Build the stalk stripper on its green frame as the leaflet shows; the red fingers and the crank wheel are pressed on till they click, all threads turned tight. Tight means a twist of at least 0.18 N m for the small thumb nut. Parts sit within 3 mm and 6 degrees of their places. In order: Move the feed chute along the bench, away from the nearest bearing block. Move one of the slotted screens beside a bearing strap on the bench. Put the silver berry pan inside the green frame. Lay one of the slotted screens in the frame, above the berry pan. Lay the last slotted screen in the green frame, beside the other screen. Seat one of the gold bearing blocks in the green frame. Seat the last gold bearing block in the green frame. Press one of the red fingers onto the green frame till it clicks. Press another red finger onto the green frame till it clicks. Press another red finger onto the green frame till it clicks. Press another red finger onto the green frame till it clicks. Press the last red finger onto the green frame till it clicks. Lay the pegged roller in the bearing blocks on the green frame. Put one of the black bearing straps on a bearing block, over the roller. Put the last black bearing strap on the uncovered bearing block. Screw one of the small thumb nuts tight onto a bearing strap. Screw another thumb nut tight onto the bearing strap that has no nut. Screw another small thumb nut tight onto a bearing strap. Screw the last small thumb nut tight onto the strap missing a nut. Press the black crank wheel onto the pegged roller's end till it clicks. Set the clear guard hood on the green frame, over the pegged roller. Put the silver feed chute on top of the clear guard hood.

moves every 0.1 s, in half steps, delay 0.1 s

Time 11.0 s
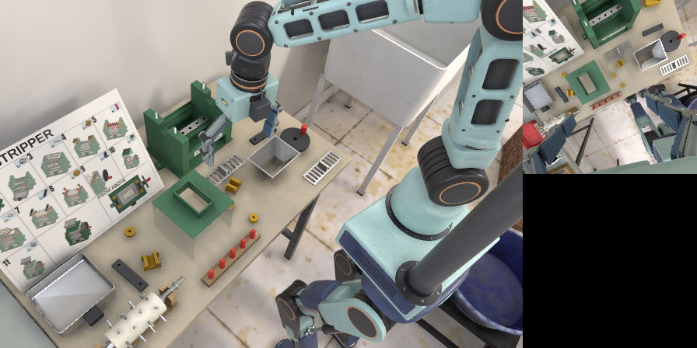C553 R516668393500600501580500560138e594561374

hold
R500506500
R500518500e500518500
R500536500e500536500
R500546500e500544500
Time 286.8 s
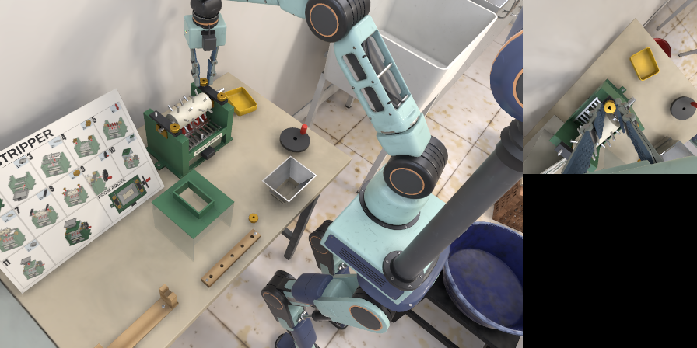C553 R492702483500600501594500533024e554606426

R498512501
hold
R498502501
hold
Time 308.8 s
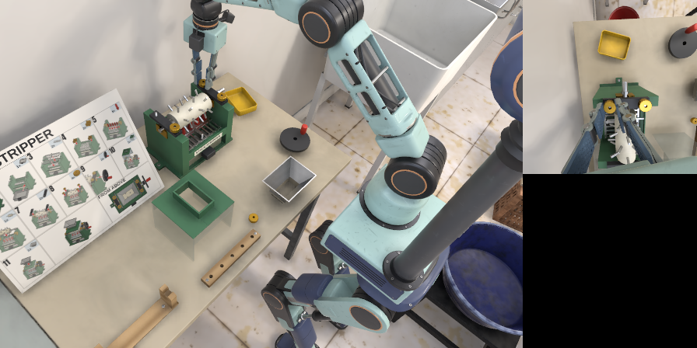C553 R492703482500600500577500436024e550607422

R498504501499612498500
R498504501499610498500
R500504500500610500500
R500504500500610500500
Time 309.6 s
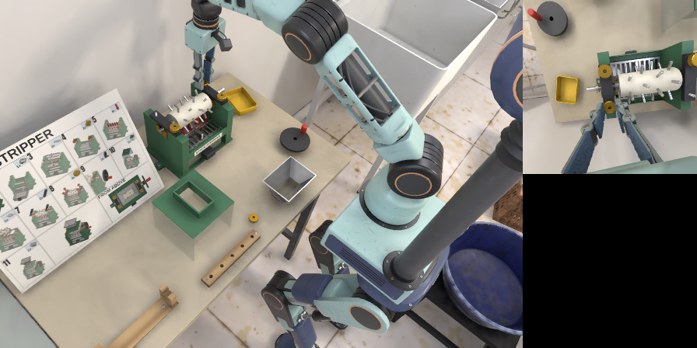C553 R492703483500600500441500419023e544610415

hold
hold
R500504500500452500510
R500504500500406500500
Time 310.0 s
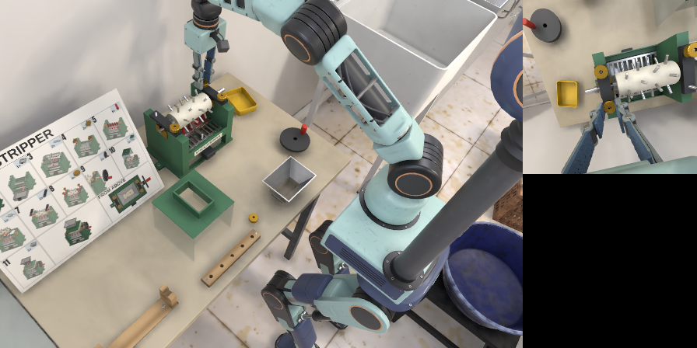C553 R492703483500600501441500419023e543611415

R500502500500390500500
R500498500500390500500
R500498500501390502500
R500500500501390502500
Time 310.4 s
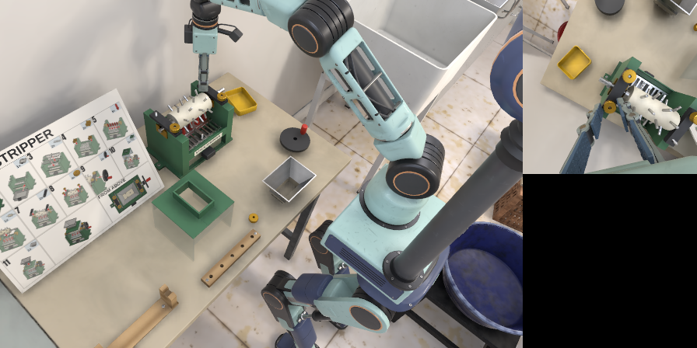C553 R492703483500600500519500402033e546609419

R502500499500390500500
R500500500500390500500
R500500500501390502500
R500500500501390502500
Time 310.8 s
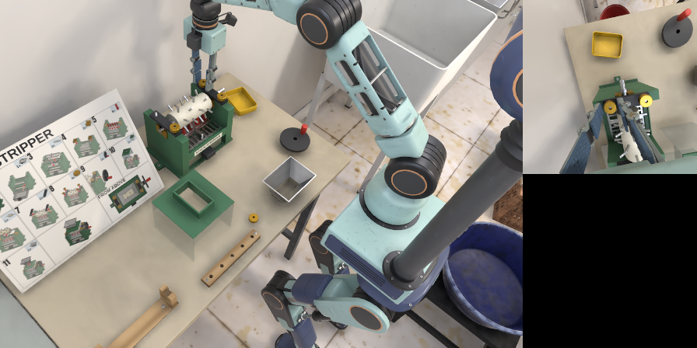C553 R492704483500600501591500459033e551607424

R500500500500392500500
R500500500500390500500
R500498500500388500500
R502498499500390500500
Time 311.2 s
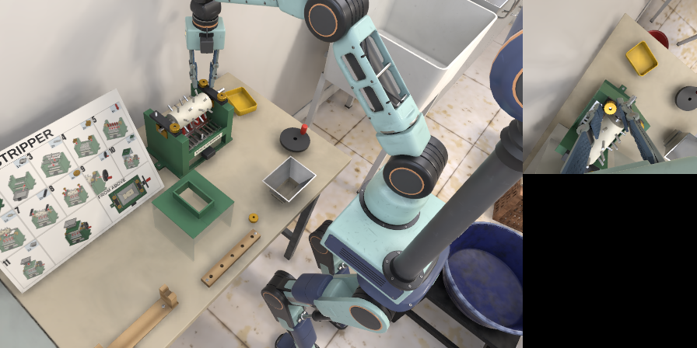C553 R492704483500600501595500530033e554606427

R500500500500392500500
R501500502501390502500
R501500502501390502500
R500500500500390500500
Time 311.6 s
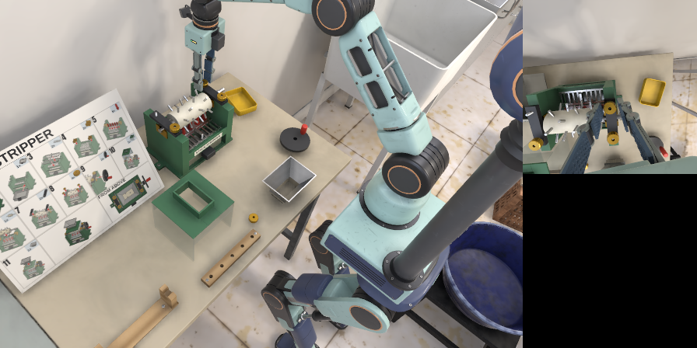C553 R492703483500600501532499595033e559606432

R499500498500390500500
R500500500500390500500
R503500501500390500500
R500500500500390500500
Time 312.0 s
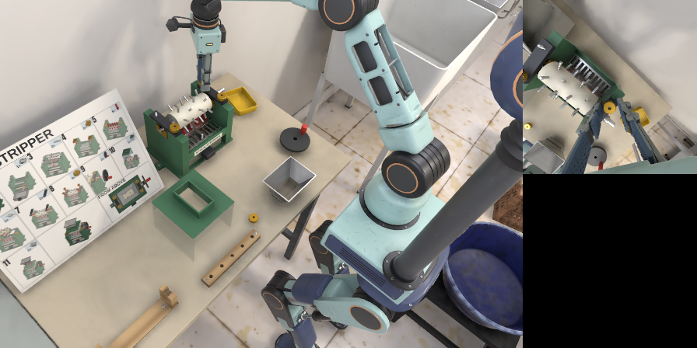C553 R492703483500600501461500592033e561606435

R500500500501390502500
R500500500501390502500
R500500500500390500500
R500500500500390500500
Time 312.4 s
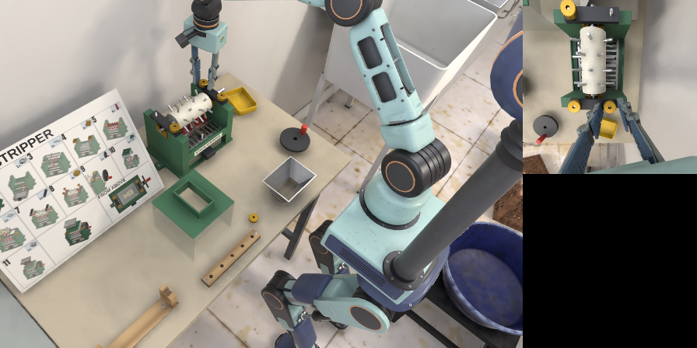C553 R492703483500600501405500532033e564607440

R500500500500390500500
R502500499500392500500
R500500500501390502500
R501500502501404502481
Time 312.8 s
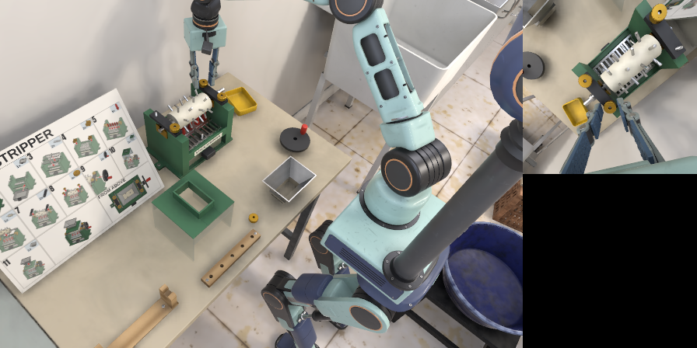C553 R492703483500600501413501452033e567610444

R500500500500482500500
R498502501497566499500
R499500503500604500500
R501500502500612500500
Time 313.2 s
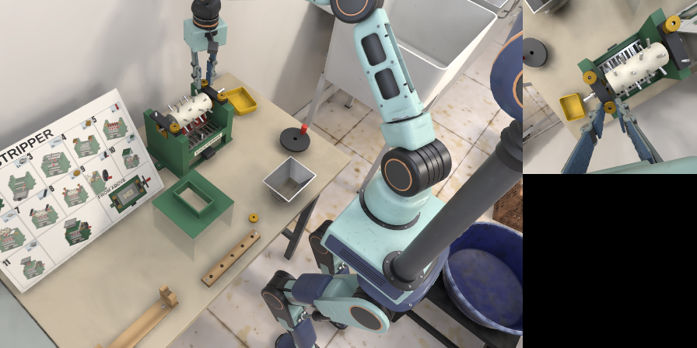C553 R492703482500600500411500455025e568610445

R501502502500612500500
R499502503499612498500
R499502503499612498500
R501502502501610497500
